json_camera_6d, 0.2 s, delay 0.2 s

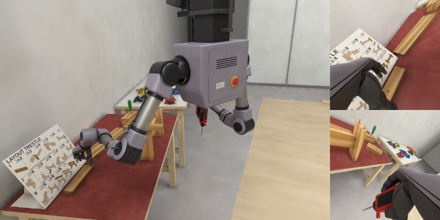R 253 54 1621, 5 94 34, -35 -31 89, 31, tips -7 20 121, 22 61 123, 5 70 125, -14 78 122, -32 66 110. L -438 284 1280, 5 93 36, 76 20 -62, 76, tips 15 -1 125, 25 -92 125, 5 -92 125, -11 -40 66, -27 -38 59. Base. Camera 801, -6 -94 -34
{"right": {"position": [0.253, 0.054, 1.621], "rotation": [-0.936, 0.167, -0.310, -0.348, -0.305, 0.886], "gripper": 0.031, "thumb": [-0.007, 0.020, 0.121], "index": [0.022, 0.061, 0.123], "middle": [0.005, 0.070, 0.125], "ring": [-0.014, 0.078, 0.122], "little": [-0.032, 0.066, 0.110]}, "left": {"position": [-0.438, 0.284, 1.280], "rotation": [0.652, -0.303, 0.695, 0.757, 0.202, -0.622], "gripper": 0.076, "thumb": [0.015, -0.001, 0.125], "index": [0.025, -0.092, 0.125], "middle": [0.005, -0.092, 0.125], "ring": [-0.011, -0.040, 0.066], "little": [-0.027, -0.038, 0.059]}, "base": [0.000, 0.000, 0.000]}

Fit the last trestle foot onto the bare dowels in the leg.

{"right": {"position": [0.253, 0.053, 1.621], "rotation": [-0.936, 0.167, -0.310, -0.348, -0.305, 0.886], "gripper": 0.016, "thumb": [0.010, 0.067, 0.104], "index": [0.020, 0.040, 0.112], "middle": [0.005, 0.054, 0.118], "ring": [-0.011, 0.071, 0.121], "little": [-0.027, 0.067, 0.110]}, "left": {"position": [-0.467, 0.310, 1.290], "rotation": [0.383, -0.338, 0.860, 0.922, 0.094, -0.374], "gripper": 0.076, "thumb": [0.015, -0.001, 0.125], "index": [0.025, -0.092, 0.125], "middle": [0.005, -0.092, 0.125], "ring": [-0.011, -0.040, 0.066], "little": [-0.027, -0.038, 0.059]}, "base": [0.000, 0.000, 0.000]}
